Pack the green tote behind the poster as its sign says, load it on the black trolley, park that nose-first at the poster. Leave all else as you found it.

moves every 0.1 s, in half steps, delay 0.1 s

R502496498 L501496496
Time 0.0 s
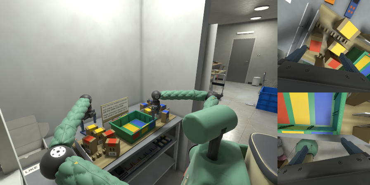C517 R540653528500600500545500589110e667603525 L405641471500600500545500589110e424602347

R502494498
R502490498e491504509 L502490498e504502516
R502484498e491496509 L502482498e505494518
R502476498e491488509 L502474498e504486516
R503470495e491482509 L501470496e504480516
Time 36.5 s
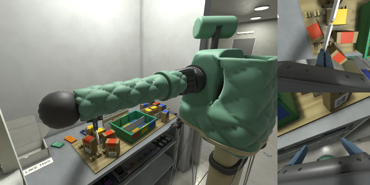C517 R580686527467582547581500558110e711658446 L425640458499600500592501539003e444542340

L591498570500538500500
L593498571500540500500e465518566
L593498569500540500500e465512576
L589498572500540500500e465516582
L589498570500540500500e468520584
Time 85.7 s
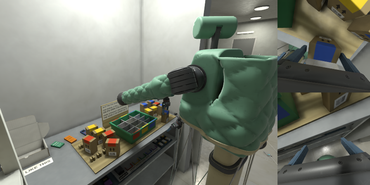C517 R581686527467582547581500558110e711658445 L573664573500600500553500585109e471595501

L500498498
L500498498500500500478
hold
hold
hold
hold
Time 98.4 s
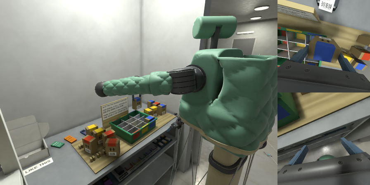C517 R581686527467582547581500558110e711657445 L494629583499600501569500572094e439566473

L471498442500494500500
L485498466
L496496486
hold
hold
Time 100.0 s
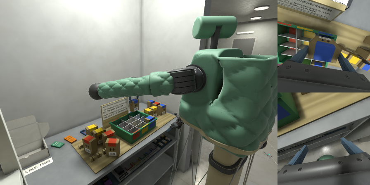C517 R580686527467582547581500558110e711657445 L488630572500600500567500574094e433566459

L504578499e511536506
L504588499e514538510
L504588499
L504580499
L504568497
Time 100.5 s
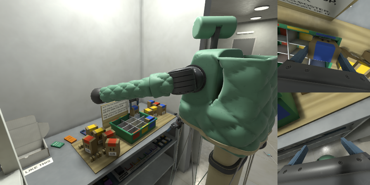C517 R580686527467582547581500558110e711658445 L489650572500600500567500575094e436575460

L502544500
L502528500
L502510500
hold
hold
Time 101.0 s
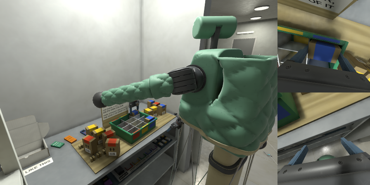C517 R580686527467582547581500558110e711657445 L489662572500600500567500574094e438581460

L502496500
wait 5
L504498501498500500510
L504498501498500500507
hold
hold
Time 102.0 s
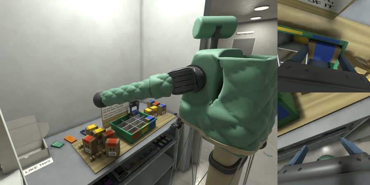C517 R580686527467582547581500558110e711657445 L489663572500600499567501574103e438581460

L502496498
hold
L502488500
L502476500e499488506
L499454492e492476497
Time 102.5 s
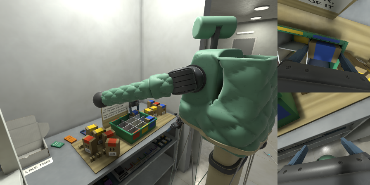C517 R580686527467582547581500558110e711657445 L489661572500600499567500574101e438581460

L493436479e483468482
L479440457e476472459
L465466428500504500500e470478432
L452488408500504500508
L449496402500504500500
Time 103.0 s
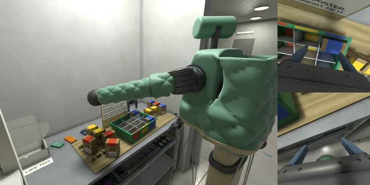C517 R581686527467582547581500558110e711657445 L482650559500600500568500573101e431573446

L447498403500504500500
L452498406500504500500e480484406
L452498404498504500500e482478402
L454496404498504500500e486476401
L452496404500504500500
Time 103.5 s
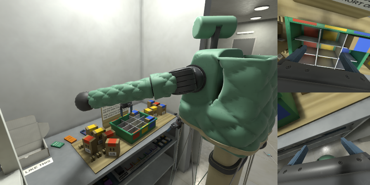C517 R580686527467582547581500558110e711657445 L468650534500600500571500571109e426568419

L452498404500504500500
L449498402498504500500
L450496404498504500500
L450496404500504500500
L452496406500504500500e510468402
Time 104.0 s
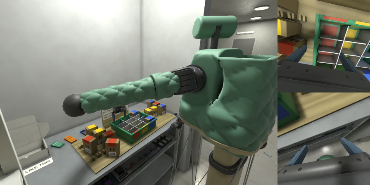C517 R580686527467582547581500558110e711657446 L456650511500600500573500568109e426564396

L451496402500504500500e514464403
L452496404500504500500
L452498404500504500500
L452498410498504500500
L463506429498504500500
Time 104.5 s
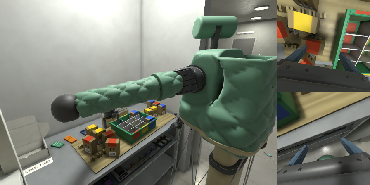C517 R580686527467582547581500558110e711658446 L444651486500600500575500566109e430555370

L478518457
L491520483
hold
hold
hold
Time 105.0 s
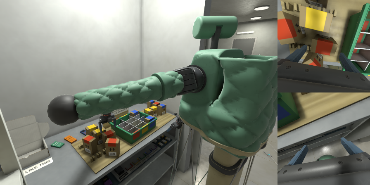C517 R580686527467582547581500558110e711658446 L439654478500600500576500564109e433553362

hold
hold
L504506499
L504516499
L502530500
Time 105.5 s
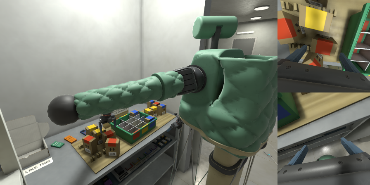C517 R580686527467582547581500558110e711658446 L439656478500600500576500564109e433554362

L502538500
L502534500
L502524500
hold
L504500499
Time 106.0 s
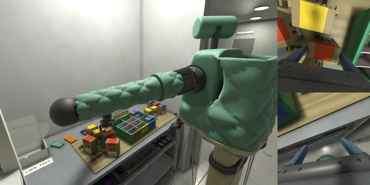C517 R580686527467582547581500558110e711658446 L439664478500600500576500565109e433556364

hold
L504498499500500502478
hold
L502496500
hold
hold
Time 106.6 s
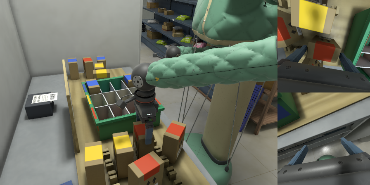C530 R522644535444582490482500598110e652616618 L506622387500600499474501597109e606515332

hold
hold
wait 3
L502488503500500500504
L502474503
L501448502
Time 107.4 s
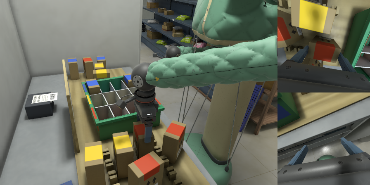C530 R522644535444582490482500598110e652616618 L506621387500600499474501597094e606515332

L501420502e517472496
L499396506
L496388512
L487394528500498500500
L472410548500496500500
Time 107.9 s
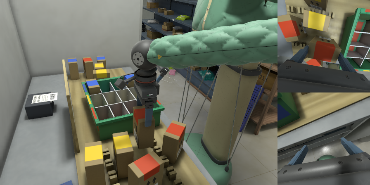C530 R523644535444582490482500598110e652616618 L506602387500600499474501597094e611508331

L457432569500494500500
L447460583500492500500e411510511
L444482593500490500500
L442490596500490500500
L445494594501490502500
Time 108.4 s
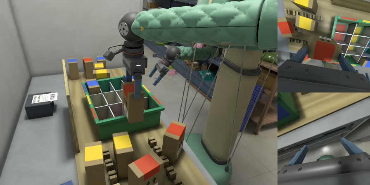C530 R522644535444582490482500598110e652616618 L494587404500600499469501595094e594510333

L447496590501490502500
L457496577501492502500
L470496556
L483496533500498500500
L494496513
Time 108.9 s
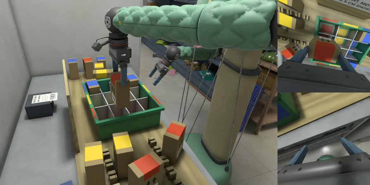C530 R522644535444582490482500598110e652616618 L482587424500600500462500592094e572516339

hold
hold
L501512502
L501532502e495508503
L501560502e491520508
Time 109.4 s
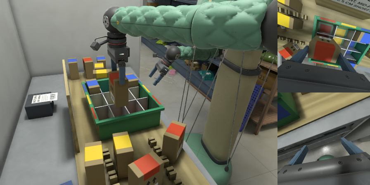C530 R523644535444582490482500598110e652616618 L480588426500600500461500592094e570516340

L501578502e494526506
L501588502
L501590502
L501578502
L504564502
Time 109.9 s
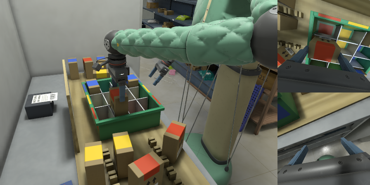C530 R522644535444582490482500598110e652616618 L480609426500600500461500592094e568524342

L504544502
L501528502
L501512502
hold
hold
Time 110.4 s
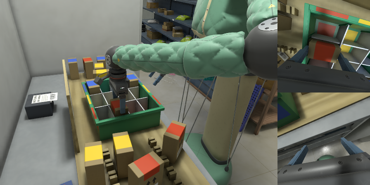C530 R522644535444582490482500598110e652616618 L480620426500600500461500592094e568529343

L502498503500498500510
L502498503500498500507
hold
hold
hold
hold
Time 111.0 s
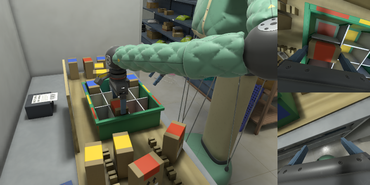C530 R522644535444582490482500598110e652616618 L480621426500600500461500592101e568529343

L501488502e496488498
L501470502e498484497
L502450492e511478491
L507436471500504500500e528474484
L509444438e547462473
L516470408500506500500
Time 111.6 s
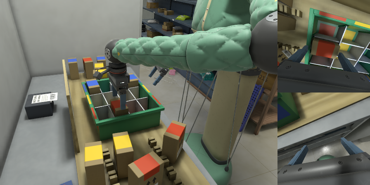C530 R522644535444582490482500598110e652616618 L481611421500600500462500593101e573522340

L518490390500508500508
L517496385500508500500
L516496384498508501500
L516496386498508501500
L517496388500508500500e558476486
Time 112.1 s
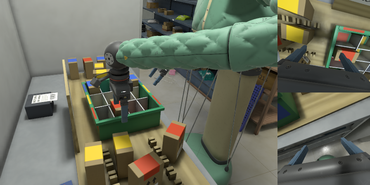C530 R523644535444582490482500598110e652616618 L485609396500600500468500595109e588517335

L518498390500508500500e554476488
L516504412500506500500e536484493
L509518446497504499500
L503520476
L501510497
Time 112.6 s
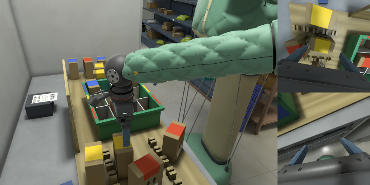C530 R523644535444582490482500598110e652616618 L488611371500600500473500596109e600512332

hold
hold
hold
hold
L501508502
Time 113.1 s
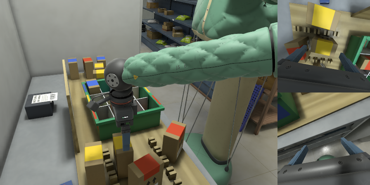C530 R522644535444582490482500598110e652616618 L489612370500600499474501596109e600513332

L501520502
L502536503
L502544503501502502500
L502540503
L501526502
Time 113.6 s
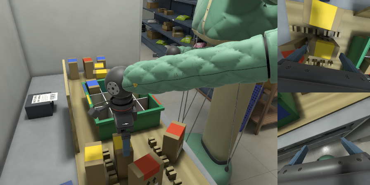C530 R522644535444582490482500598110e652616618 L488621370500600500474500597109e598516333

L501514502
L501502502
hold
L502494503500500500478
hold
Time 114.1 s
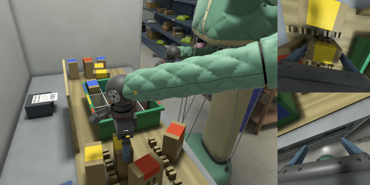C530 R522644535444582490482500598110e652616618 L488624370499600500474500597109e597517333

hold
hold
hold
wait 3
L501494502500500500504
L501480502
